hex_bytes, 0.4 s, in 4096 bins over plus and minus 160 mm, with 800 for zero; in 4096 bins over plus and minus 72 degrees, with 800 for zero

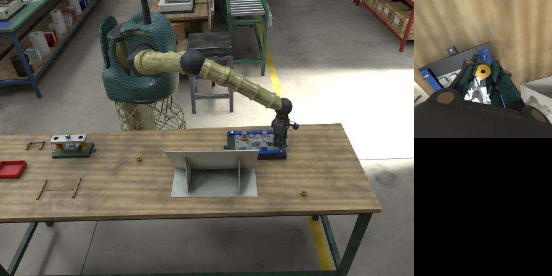R 319 1183 1352, 1 100 0, -60 1 -80, 25. Base. Camera 1276, -3 64 77, 100 5 0

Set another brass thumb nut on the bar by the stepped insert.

8668048487F27F27FFFFF800800800
